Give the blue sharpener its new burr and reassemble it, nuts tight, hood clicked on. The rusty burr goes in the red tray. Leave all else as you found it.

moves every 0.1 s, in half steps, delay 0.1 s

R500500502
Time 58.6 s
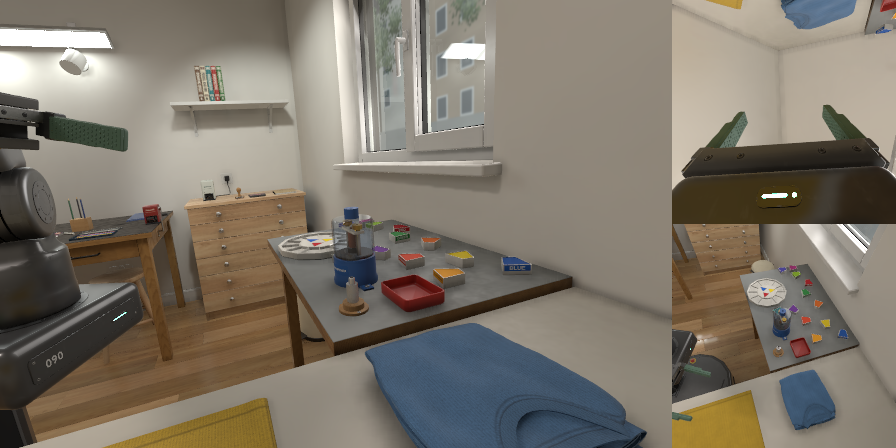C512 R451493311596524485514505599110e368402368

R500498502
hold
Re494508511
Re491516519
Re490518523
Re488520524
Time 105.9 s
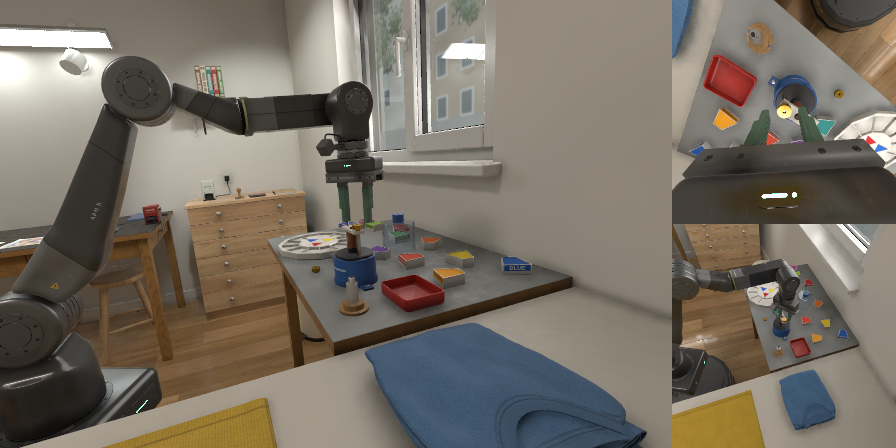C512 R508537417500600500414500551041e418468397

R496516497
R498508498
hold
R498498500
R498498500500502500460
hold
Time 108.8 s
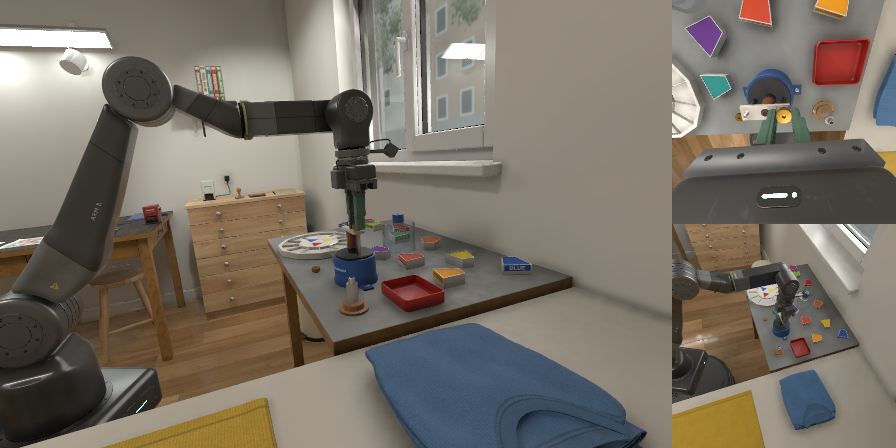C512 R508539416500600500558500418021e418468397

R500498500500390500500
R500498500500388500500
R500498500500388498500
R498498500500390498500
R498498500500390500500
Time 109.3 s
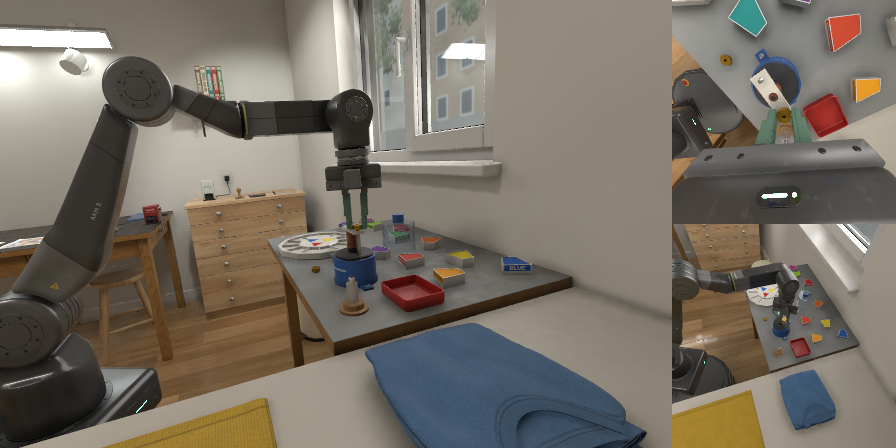C512 R508539416500600500598500519021e418468397

R498498500500390500500
R498498500500390500500
R498498500500390500500
R498498500500398500510
R498498500500436500500
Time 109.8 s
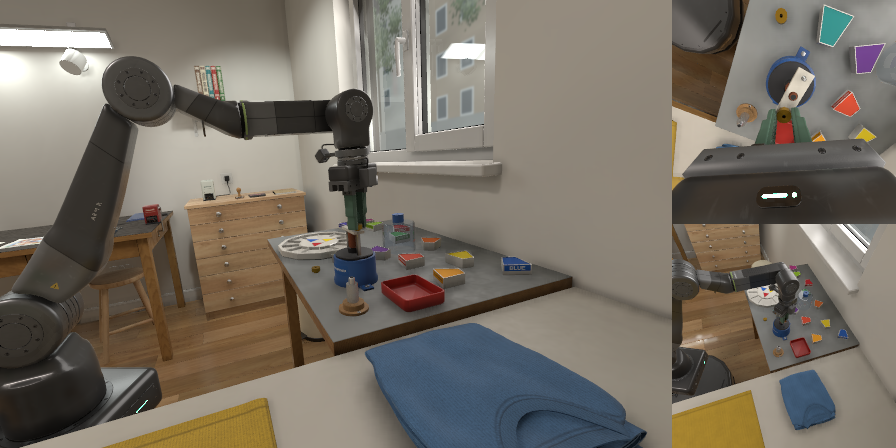C512 R508539416500600500544500590021e418468397

R498498500500476500500
hold
hold
hold
R498498498500508500500
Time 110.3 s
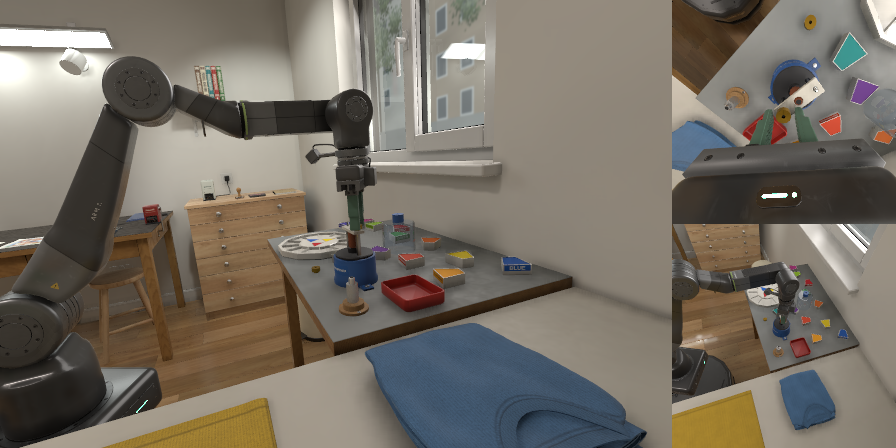C512 R508539417500600500526500597031e418468398

R498498498500546500500
R498498498500588500500
R498498500500608500500
R498498500500610498500
R498498500500610498500
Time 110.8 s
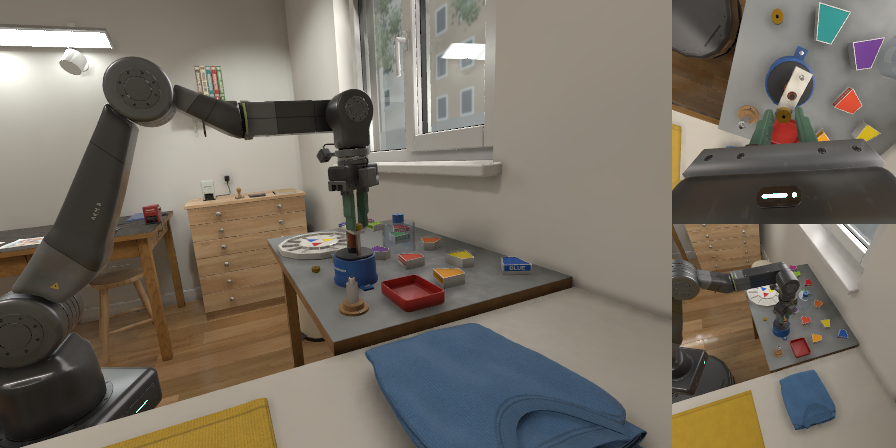C512 R508539417500600500585500553031e418468398

R498498498502610500500
R498498498502610500500
R498498498500610500500
R496498499500610500500
R498500500500610500500
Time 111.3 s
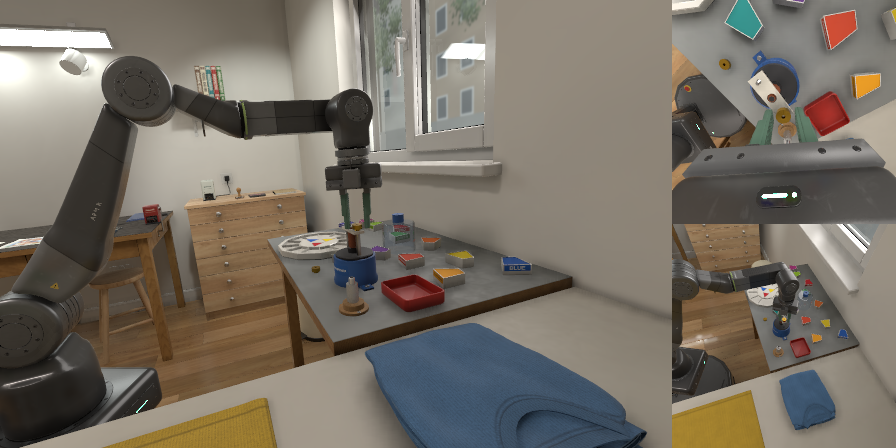C512 R508539417500600500588500453031e418468397

R498498500500610500500
R498498498502610500500
R498498498502610500500
R498498498500610500500
R498498500500610500500
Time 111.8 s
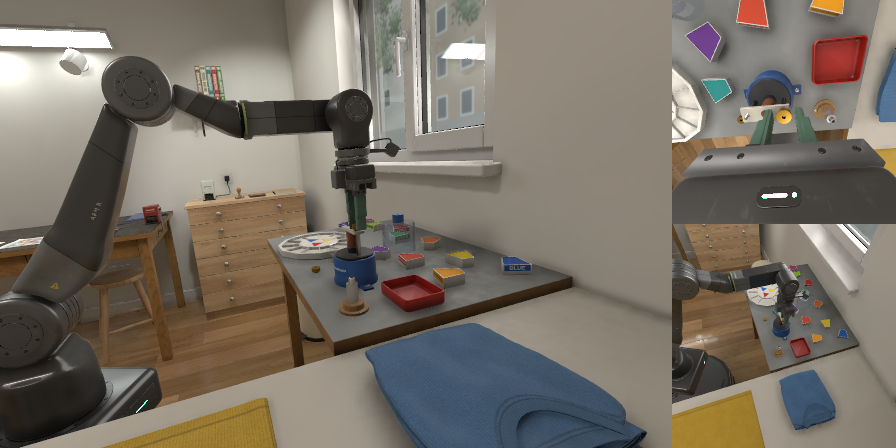C512 R508539416500600500515500401031e418468397

R498498500500610500500
R498498498500610500500
R498498498500610500500
R498498500502610498500
R498498500502610498500
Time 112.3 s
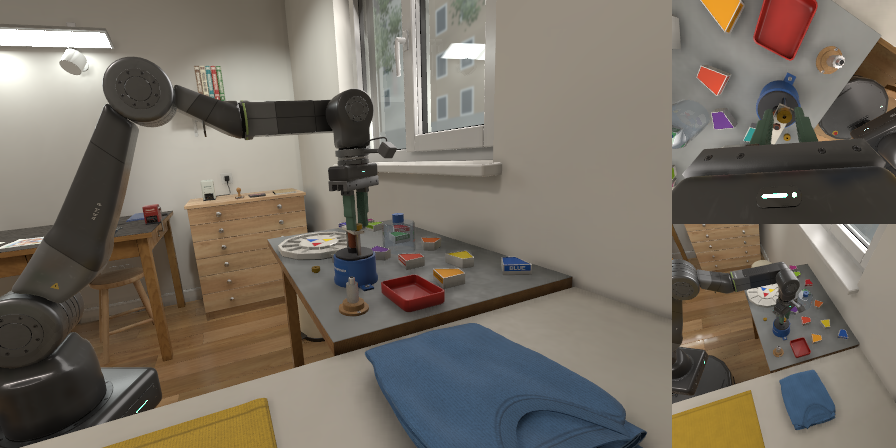C512 R509539417500600500416500446031e418468397

R496498497500610500500
R498500498500610500500
R498500500500610500500
R498498500500602500500
R498498500500564500500
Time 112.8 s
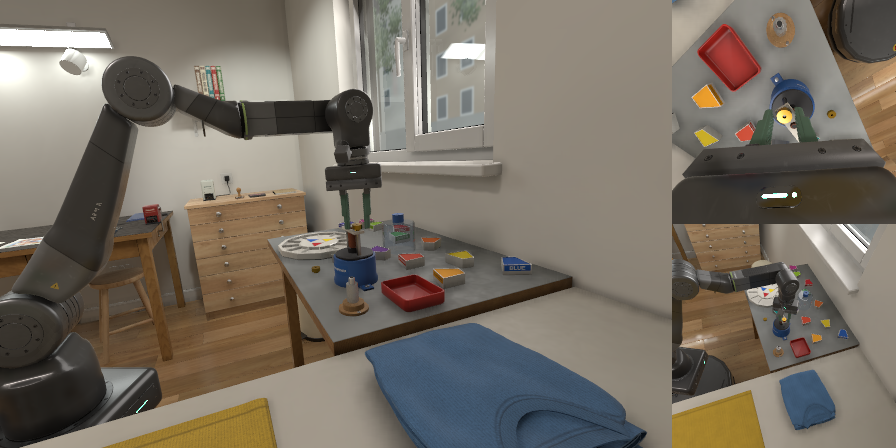C512 R508539417500600500406500535031e418468398

hold
R498498498500504500500
R498498498500500500469
hold
hold
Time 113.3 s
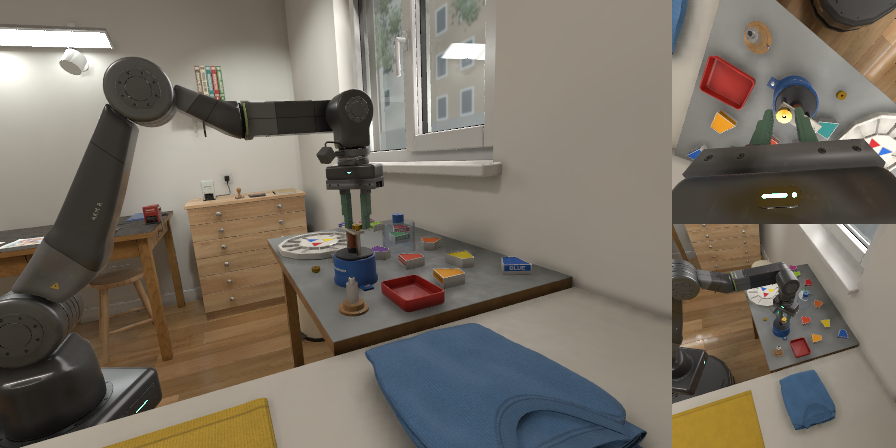C512 R508539417500600500414500552031e419468398

hold
hold
hold
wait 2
R498498498500454498500
R498498498500408498500
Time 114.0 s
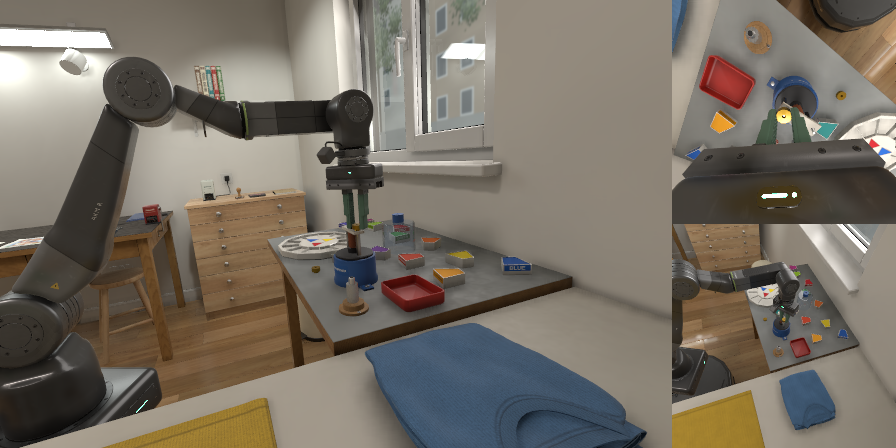C512 R508539417500600500412500548020e418468398

R498498498500392500500
R498498498500390500500
R498498498500390500500
R498498498500390500500
R498498498500390500500
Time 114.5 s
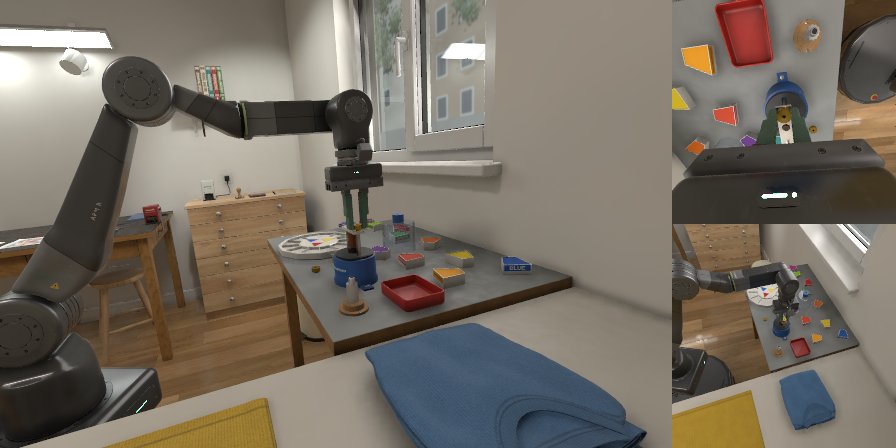C512 R508539417500600500419500441020e418468397

R500498498500390500500
R500498498500390500500
R500498498500390500500
R500498498500390500500
R500498500500390500500
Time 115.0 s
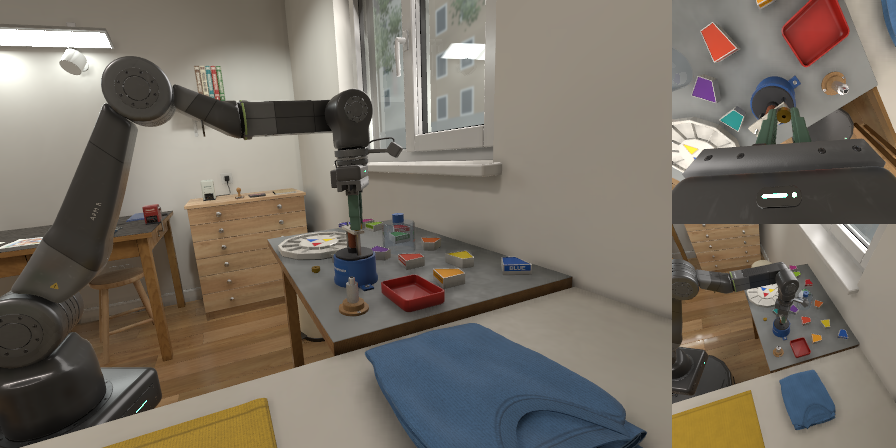C512 R508539417500600500509500400020e418468397

R500498500500390500500
R500498500500390500500
R500498500500390500500
R500498500500388500500
R500498500500388500500
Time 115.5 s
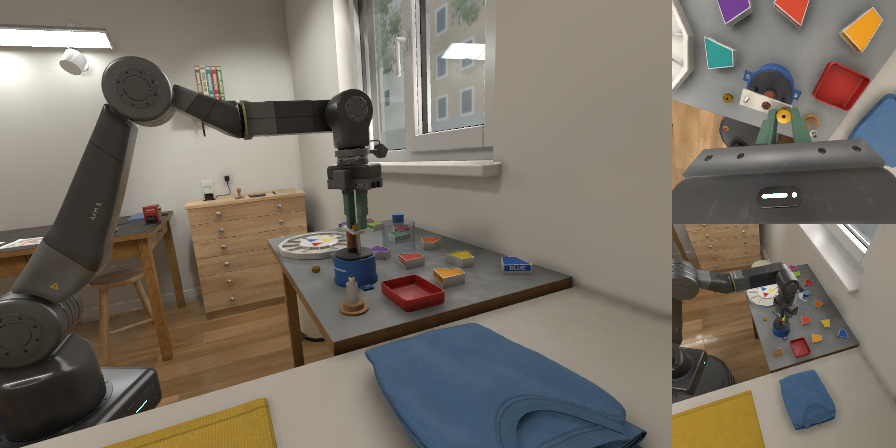C512 R508539416500600500586500448020e418468397

R500498500500390500500
R500498500500390500500
R498498500500390500500
R498498500500390500500
R498498500500390500500
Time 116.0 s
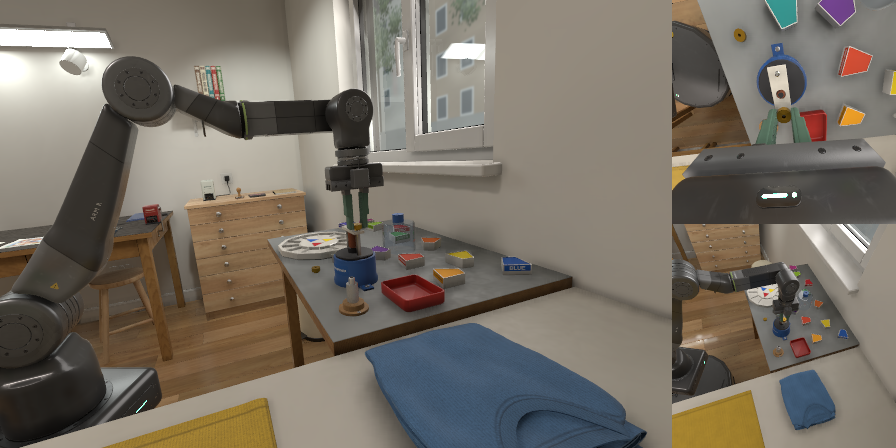C512 R508539416500600500582500557020e418468397

R498498500500390500500
R498498500500398500512
R498498500500436500500
R498498500500476500500
hold
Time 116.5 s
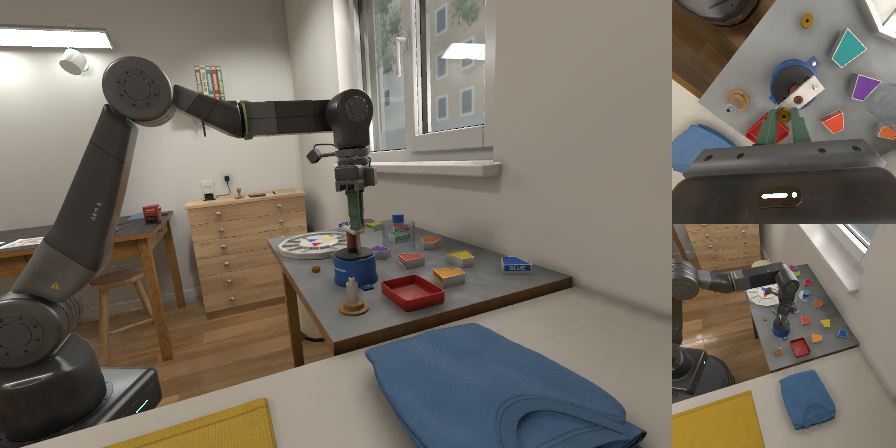C512 R508539417500600500526500597026e418468397

hold
hold
R498498498500508500500
R498498498500546500500
R498498500500588500500
